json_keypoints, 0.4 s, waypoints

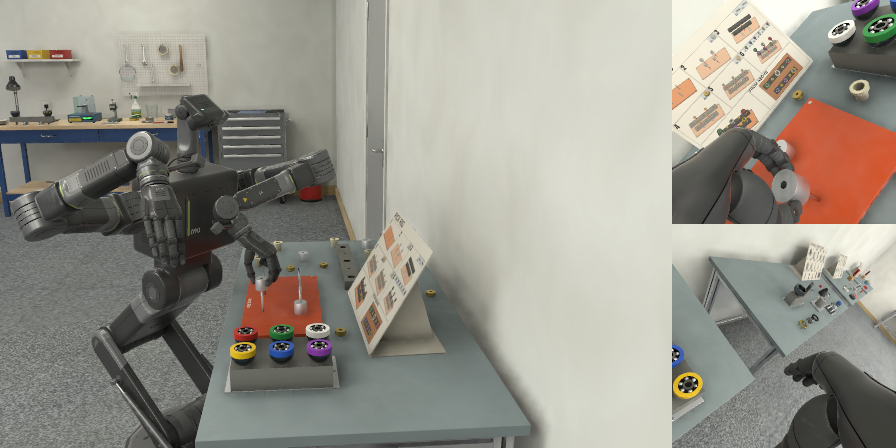R 473 -431 322, 0 0 -100, 88 -47 0, 96, tips 15 -12 123, 21 106 124, 4 106 125, -13 107 122, -28 104 102. L 341 -29 107, 0 0 -100, -93 -36 0, 27, tips 15 -25 124, 23 -67 126, 6 -67 125, -10 -43 56, -22 -42 51. Base. Camera 1460 -1210 706, -57 78 -26, 81 59 -1
{"right": {"points": [473.5, -431.6, 441.7, 422.0, -403.8, 321.9, 524.3, -458.4, 321.4], "thumb": [15.0, -12.0, 123.1], "index": [21.1, 105.6, 124.2], "middle": [3.9, 106.3, 125.3], "ring": [-12.5, 106.7, 121.6], "little": [-28.1, 104.4, 102.2]}, "left": {"points": [340.7, -29.0, 226.5, 318.9, -37.7, 106.5, 363.0, -20.7, 106.6], "thumb": [14.8, -24.8, 124.0], "index": [23.5, -67.2, 125.7], "middle": [6.4, -66.8, 125.3], "ring": [-9.9, -43.3, 55.7], "little": [-21.8, -41.8, 51.1]}, "base": [0.0, 0.0, 0.000]}

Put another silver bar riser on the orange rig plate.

{"right": {"points": [473.6, -432.0, 441.4, 422.2, -404.2, 321.5, 524.5, -458.9, 321.2]}, "left": {"points": [341.2, -30.2, 183.0, 326.1, -35.3, 63.0, 356.2, -23.7, 63.0], "thumb": [17.0, -47.4, 117.1], "index": [21.5, -53.5, 121.6], "middle": [5.6, -57.2, 121.5], "ring": [-10.0, -42.7, 55.9], "little": [-21.1, -41.1, 51.4]}, "base": [0.1, -0.2, 0.000]}
